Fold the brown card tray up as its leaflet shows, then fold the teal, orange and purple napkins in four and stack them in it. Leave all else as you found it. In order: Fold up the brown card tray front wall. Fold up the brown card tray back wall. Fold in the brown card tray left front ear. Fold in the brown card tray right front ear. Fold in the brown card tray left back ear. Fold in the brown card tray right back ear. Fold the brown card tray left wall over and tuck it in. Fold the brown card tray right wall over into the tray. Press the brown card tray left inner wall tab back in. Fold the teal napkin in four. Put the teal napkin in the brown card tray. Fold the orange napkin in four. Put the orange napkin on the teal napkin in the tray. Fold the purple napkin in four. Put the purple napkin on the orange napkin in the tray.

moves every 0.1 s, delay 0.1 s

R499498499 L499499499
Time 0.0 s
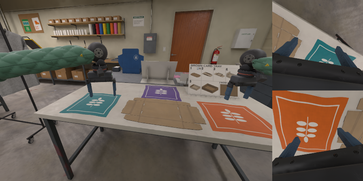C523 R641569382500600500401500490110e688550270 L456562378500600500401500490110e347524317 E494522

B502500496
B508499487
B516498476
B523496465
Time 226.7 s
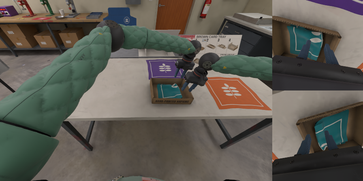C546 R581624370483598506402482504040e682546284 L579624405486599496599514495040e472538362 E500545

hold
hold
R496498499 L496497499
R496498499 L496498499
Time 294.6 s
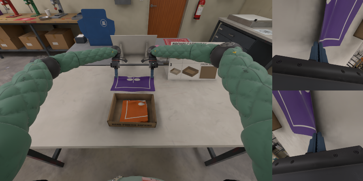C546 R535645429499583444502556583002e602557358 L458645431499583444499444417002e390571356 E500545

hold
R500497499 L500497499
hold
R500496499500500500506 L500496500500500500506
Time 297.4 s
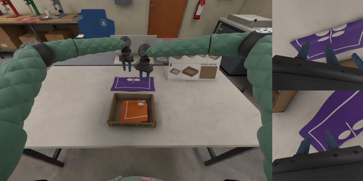C546 R513631403503599488413508548043e619542351 L484631434503598480587488453043e391555358 E500545

R480501489506484501500 L514500495505484503500
R480500490506484502503 L514500496505484503500e513498505
R480500489505484502500 L515500495505485503503
R480500489505484501500 L515499495505484503500
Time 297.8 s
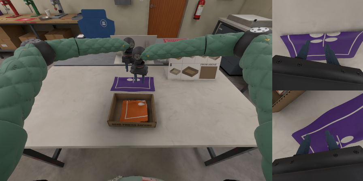C546 R505631399503600498403503525046e615542353 L490631433502599488597495475043e393552359 E500545

R479500489505484501500 L515499495504484502500
R480500490505485502500 L513500496504485502500
R488499493503490501500 L508500497503491502500
hold
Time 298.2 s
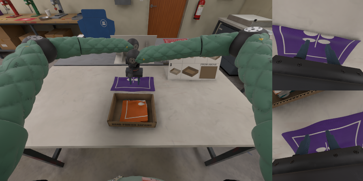C546 R497632395501600505400500505046e612542355 L496632431500600494600499496046e395550360 E500545

hold
R500499499
hold
hold
L499498498
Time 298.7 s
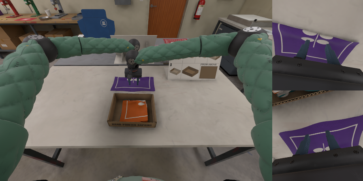C546 R496632395501600505400500502046e611542355 L496632431500600495600500498046e396550360 E500545

hold
hold
hold
R498511500500502500500e492508504 L500511500500501500500
R495523501500503501500 L500523501500503500500
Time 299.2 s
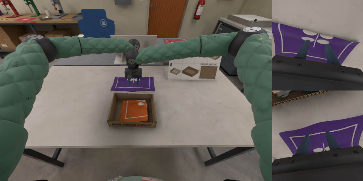C546 R496632395500600505400500502046e611542355 L496632431500600495600500498046e396551360 E500545

R494528501500503501500 L499529502500503500500
R495527501500503500500 L499526502500503500500
R497518500 L500518500
R499510498 L500510499
